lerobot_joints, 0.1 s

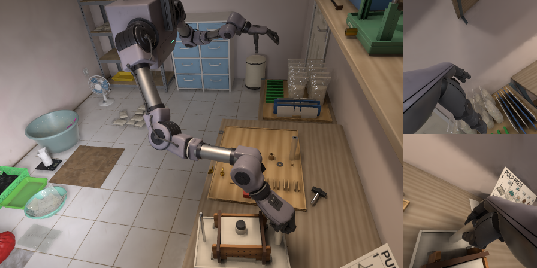R joints 21 33 69 22 -54 14, 572 -573 129, 4 -1 -100, 92 -39 5, 14, tips 15 33 124, 22 62 125, 5 61 125, -12 44 55, -28 41 50. L joints -8 51 132 19 -57 39, 499 380 347, 43 0 -90, -90 0 -43, 96, tips 15 12 123, 26 -105 124, 5 -106 125, -16 -106 122, -40 -102 103. Torso joints 558. Base. Camera 496 -1085 872, -22 77 -61, 97 21 -8
{"right_j1.pos": 21.2, "right_j2.pos": 32.6, "right_j3.pos": 68.6, "right_j4.pos": 21.6, "right_j5.pos": -54.0, "right_j6.pos": 14.0, "right_grip.pos": 14, "right_thumb_x.pos": 15.5, "right_thumb_y.pos": 32.8, "right_thumb_z.pos": 123.5, "right_index_x.pos": 21.8, "right_index_y.pos": 61.6, "right_index_z.pos": 125.0, "right_middle_x.pos": 5.0, "right_middle_y.pos": 61.2, "right_middle_z.pos": 124.8, "right_ring_x.pos": -11.8, "right_ring_y.pos": 43.5, "right_ring_z.pos": 55.4, "right_little_x.pos": -27.8, "right_little_y.pos": 40.5, "right_little_z.pos": 50.4, "left_j1.pos": -7.6, "left_j2.pos": 51.1, "left_j3.pos": 132.4, "left_j4.pos": 18.7, "left_j5.pos": -56.8, "left_j6.pos": 38.6, "left_grip.pos": 100, "left_thumb_x.pos": 15.0, "left_thumb_y.pos": 12.0, "left_thumb_z.pos": 123.1, "left_index_x.pos": 25.9, "left_index_y.pos": -105.4, "left_index_z.pos": 124.4, "left_middle_x.pos": 5.0, "left_middle_y.pos": -106.2, "left_middle_z.pos": 125.3, "left_ring_x.pos": -16.1, "left_ring_y.pos": -106.3, "left_ring_z.pos": 121.7, "left_little_x.pos": -39.7, "left_little_y.pos": -102.0, "left_little_z.pos": 103.2, "t1.pos": 557.8, "forward.pos": 0.0, "left.pos": 0.0, "turn_left.pos": 0.0}

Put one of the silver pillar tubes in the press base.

{"right_j1.pos": 21.2, "right_j2.pos": 32.0, "right_j3.pos": 67.2, "right_j4.pos": 21.2, "right_j5.pos": -52.6, "right_j6.pos": 13.7, "right_grip.pos": 0, "right_thumb_x.pos": 18.0, "right_thumb_y.pos": 50.2, "right_thumb_z.pos": 116.5, "right_index_x.pos": 21.3, "right_index_y.pos": 51.5, "right_index_z.pos": 121.0, "right_middle_x.pos": 5.0, "right_middle_y.pos": 51.1, "right_middle_z.pos": 120.3, "right_ring_x.pos": -11.6, "right_ring_y.pos": 43.1, "right_ring_z.pos": 55.7, "right_little_x.pos": -27.6, "right_little_y.pos": 40.6, "right_little_z.pos": 50.3, "left_j1.pos": -7.6, "left_j2.pos": 51.1, "left_j3.pos": 132.4, "left_j4.pos": 18.7, "left_j5.pos": -56.8, "left_j6.pos": 38.7, "left_grip.pos": 100, "left_thumb_x.pos": 15.0, "left_thumb_y.pos": 11.9, "left_thumb_z.pos": 123.1, "left_index_x.pos": 25.9, "left_index_y.pos": -105.4, "left_index_z.pos": 124.4, "left_middle_x.pos": 5.0, "left_middle_y.pos": -106.2, "left_middle_z.pos": 125.3, "left_ring_x.pos": -16.1, "left_ring_y.pos": -106.3, "left_ring_z.pos": 121.7, "left_little_x.pos": -39.7, "left_little_y.pos": -102.0, "left_little_z.pos": 103.2, "t1.pos": 557.8, "forward.pos": 0.0, "left.pos": 0.0, "turn_left.pos": 0.0}
